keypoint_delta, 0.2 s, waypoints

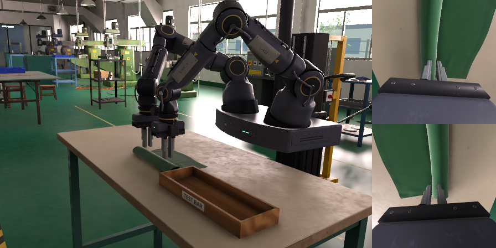R -144 364 1257, 0 100 -1, -83 -1 -55, 13. L -56 363 1122, 0 100 0, 83 0 56, 13. Base. Camera 410, 0 22 98, 100 -2 0

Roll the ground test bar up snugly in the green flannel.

R466500476500501501500501501 L466501477500501500500501500 B500500500
